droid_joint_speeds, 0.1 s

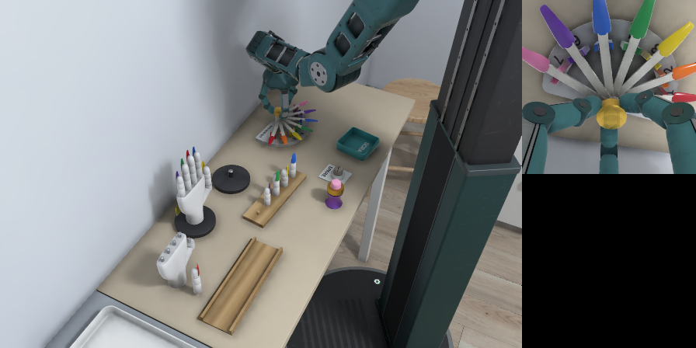R joints 58 20 62 -40 -79 -90, 241 -387 63, 0 0 -100, 77 64 0, 22, tips 0 -17 151, 18 10 152, -17 10 152. Torso joints 820. Base. Camera 395 846 997, -6 -72 -69, -100 8 0

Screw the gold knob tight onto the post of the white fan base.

[0.00, 0.10, -0.21, 0.00, -0.04, 0.20, 0.95, 0.000, 0.019, -0.008, 0.000, 0.000, 0.000, 0.000, 0.000, 0.000, 0.000, 0.000, 0.000, 0.00]
